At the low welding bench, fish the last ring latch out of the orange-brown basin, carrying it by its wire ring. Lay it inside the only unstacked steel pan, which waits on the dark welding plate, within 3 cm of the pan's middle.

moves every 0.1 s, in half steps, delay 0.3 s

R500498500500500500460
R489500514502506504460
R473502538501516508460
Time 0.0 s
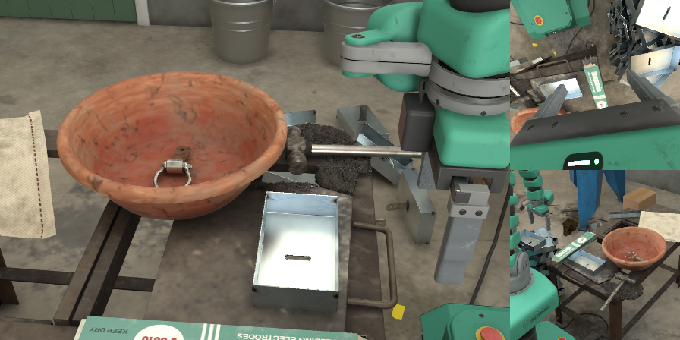C536 R540590349500600500489500401110e571473361

R456506559503526512460
R448510571502532514460
R443512575503534516465
R442514577502536514500
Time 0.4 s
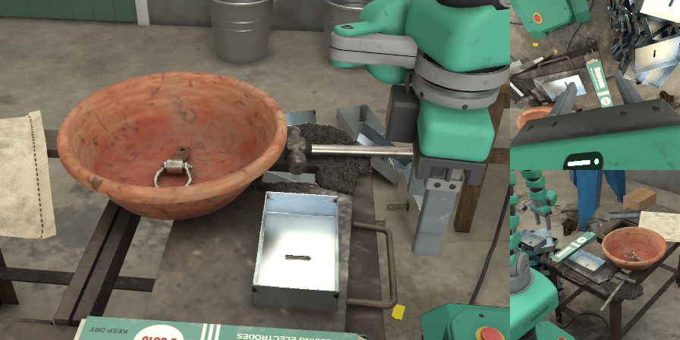C536 R536591355496600501482500402057e570474363

R442516577504536514500
R441520580504536514500
R441520580503536512500
R441522580500538511500
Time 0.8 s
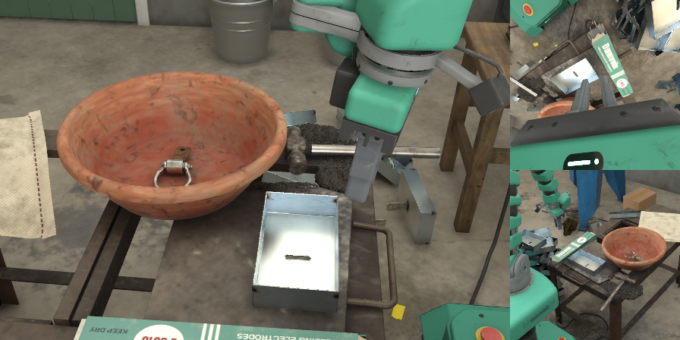C536 R524594370488599504458498409020e565476369

R441524580502538510500
R444528581502538510500
R445530579501536508500
R443530579501536508500
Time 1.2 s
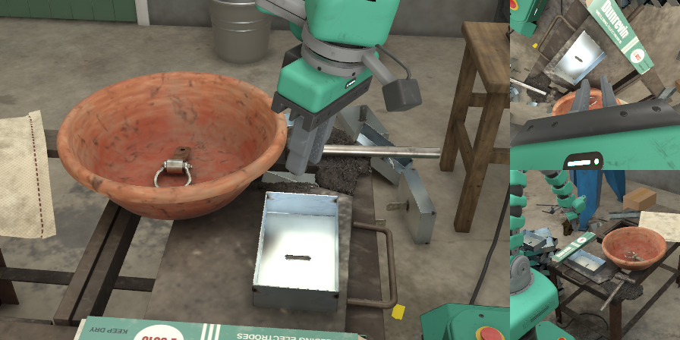C536 R512599387482598508436495423020e556482376

R443534579502538506500
R447538580502538506500
R447538578502538506500
R449544579502538504500
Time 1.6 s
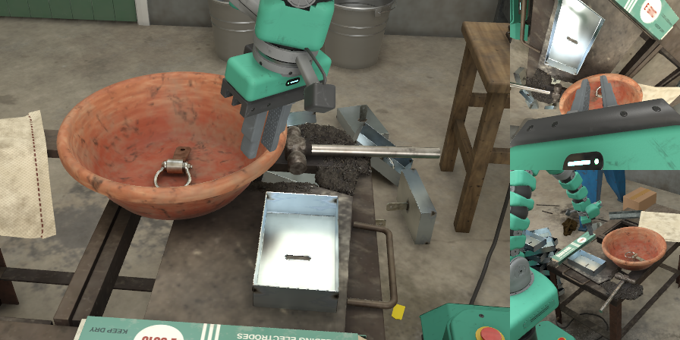C536 R500606403481597514418493443020e546490384

R448544575503538503500
R453550573503538501500
R455552567503536501500
R462558564504536498500
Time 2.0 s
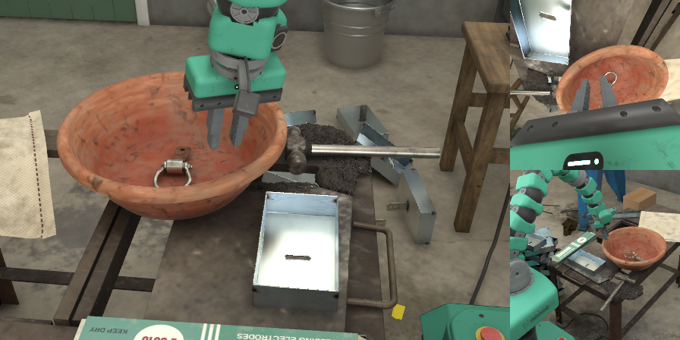C536 R489614420485597520406492467020e536502392

R465560559504532498500
R468568553502524499500
R477568543501514502500
R488558527501506502500
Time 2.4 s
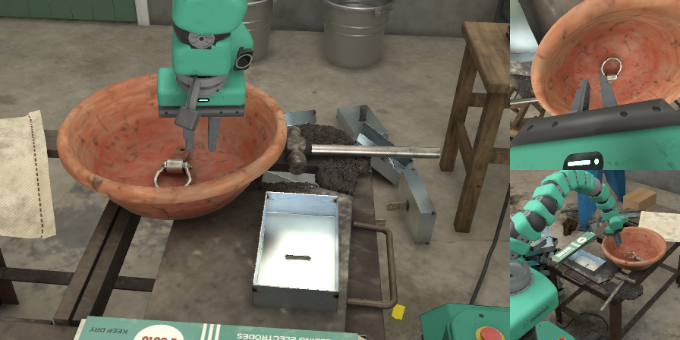C536 R480626434493596526400495492020e529518406

R493536514
R497516503
hold
hold
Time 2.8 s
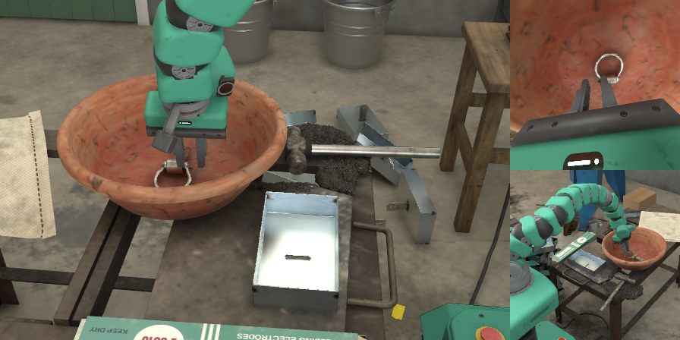C536 R476639441497596527400496502020e523534418

hold
hold
hold
R500494500
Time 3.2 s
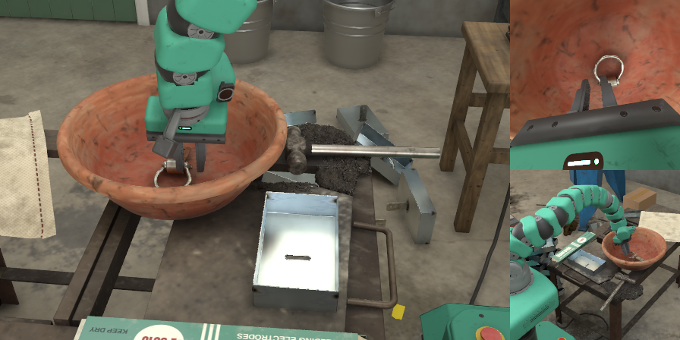C536 R476640441496596528400495501020e523536419

hold
hold
hold
hold
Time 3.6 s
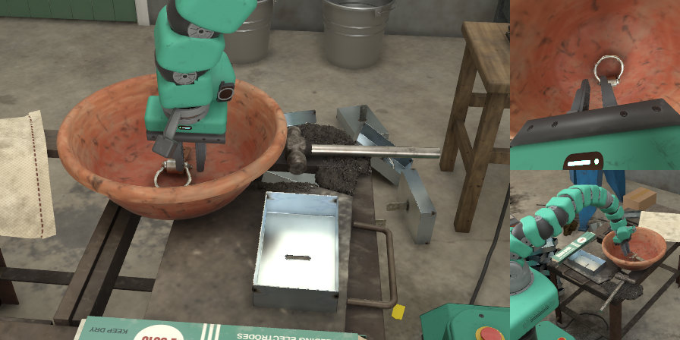C536 R475640441496596528400495501020e523536419

R501500502
R499504503
R499506503500498500500
R498506501
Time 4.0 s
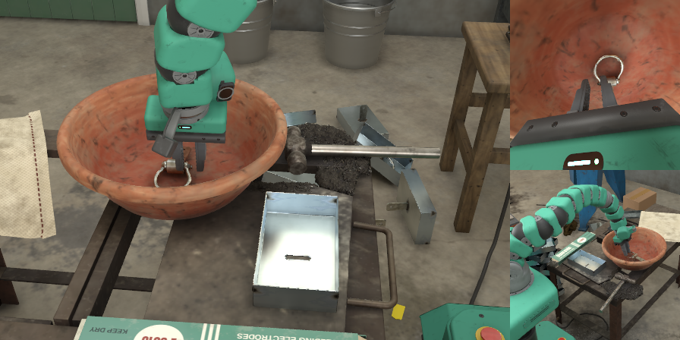C536 R475640441496596528400495501020e523536419

R499506503500498500500
R499506503501498502500
R501506502501498502500
R500506500500498500500
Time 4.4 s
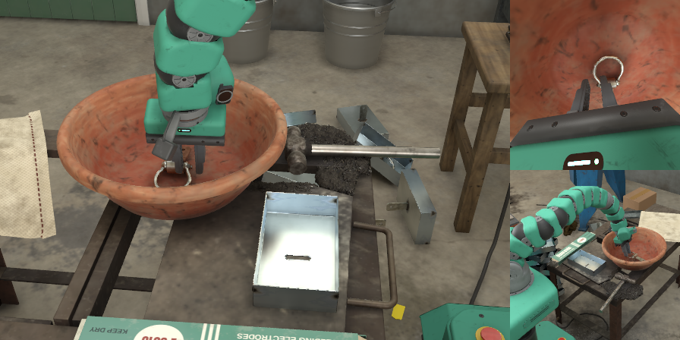C536 R475641442496596527400495501020e523537420

R498508501
R500508500
R502510499
R502510499
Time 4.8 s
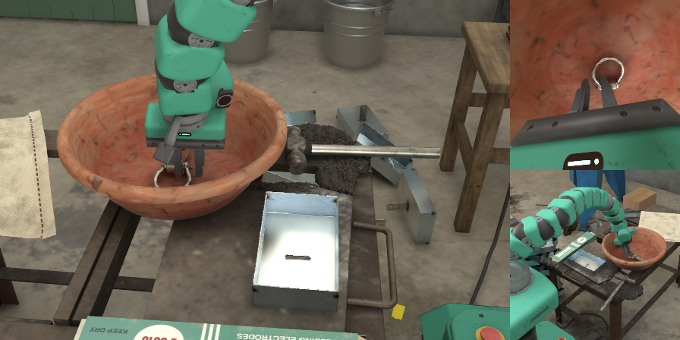C536 R474643442495596528400495499020e522539420

R502510499
R502508499
R502508499
R501508502
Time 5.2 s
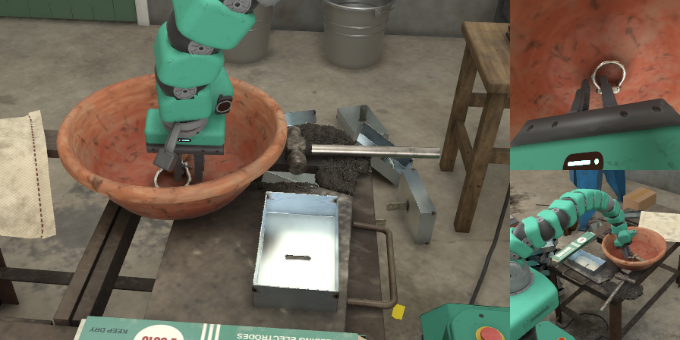C536 R474646442495596528400495499020e522541421

R501508502
R500498500
hold
hold
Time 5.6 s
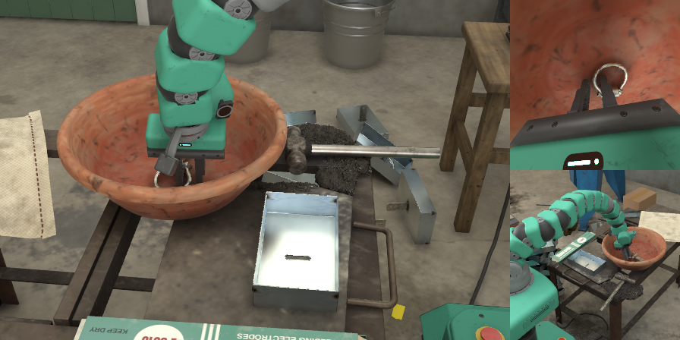C536 R475647442495596527400495499021e522543421

hold
hold
hold
R501498502500500500480
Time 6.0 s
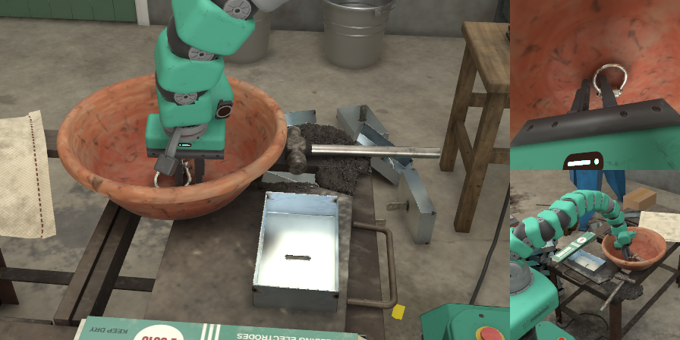C536 R474647442495596527400495499020e522543421

hold
hold
hold
hold
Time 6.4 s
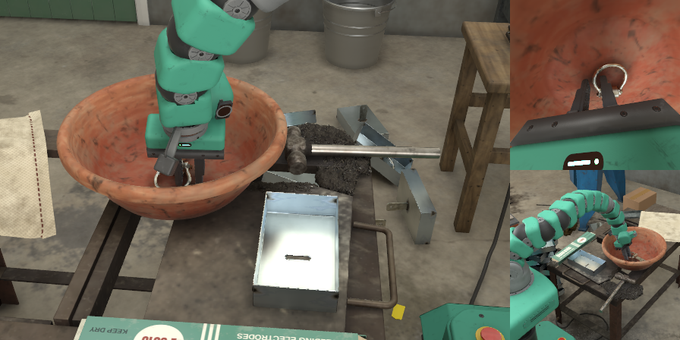C536 R474647442495596527400495499020e522543421

hold
hold
hold
R503488501
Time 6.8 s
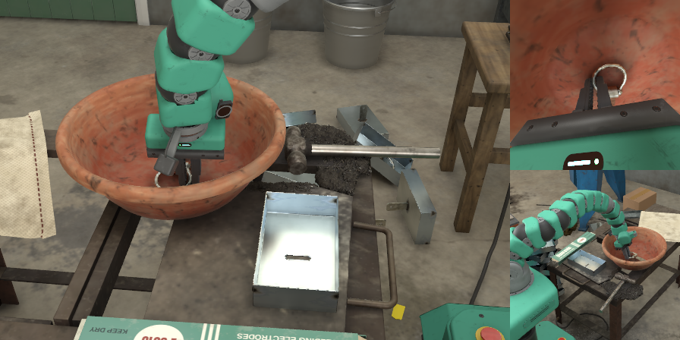C536 R474648442495596527400495499009e522543421

R503468501
R503442497
R506422493
R507412491
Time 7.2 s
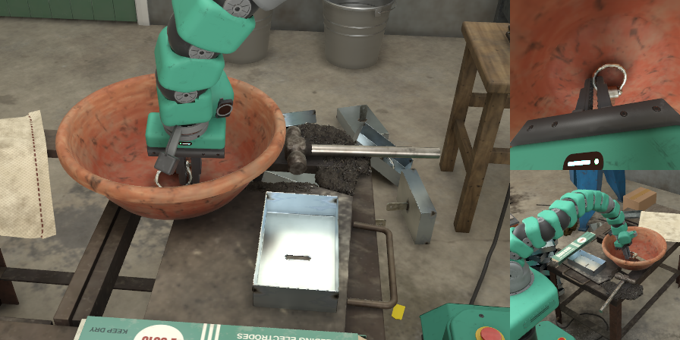C536 R475646443495596527400495499009e522542421

R510416489
R510438489
R506466493
R500488496
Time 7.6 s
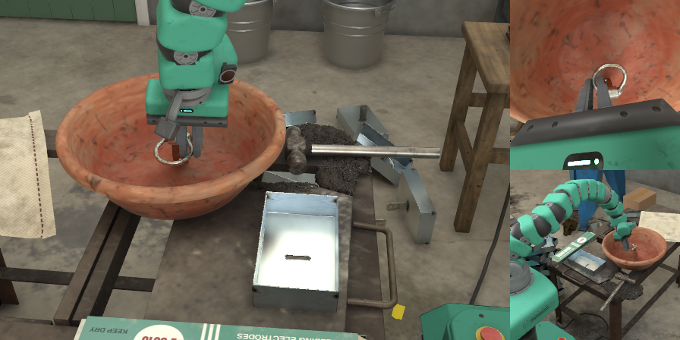C536 R476631441494596527400494499009e524529417

hold
hold
hold
hold
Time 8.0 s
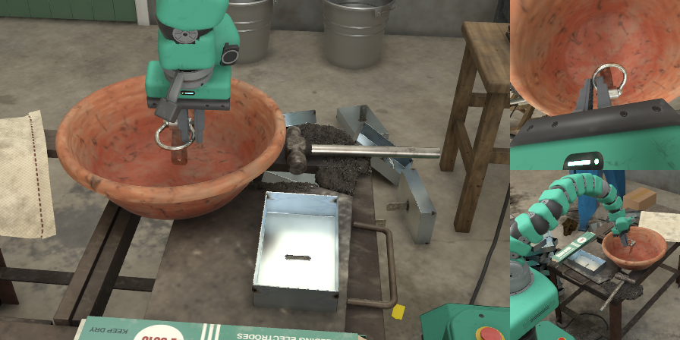C536 R477626440495596527400495499009e525522414

hold
R524470485
R547446469
R564426457502502499500
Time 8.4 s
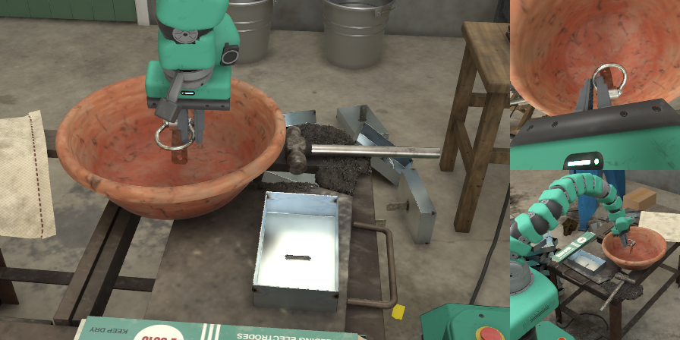C536 R477626440495596527400495499009e525522414

R569428453501504497500
R575428448501504497500
R577432447500504496500
R584440446500504496500
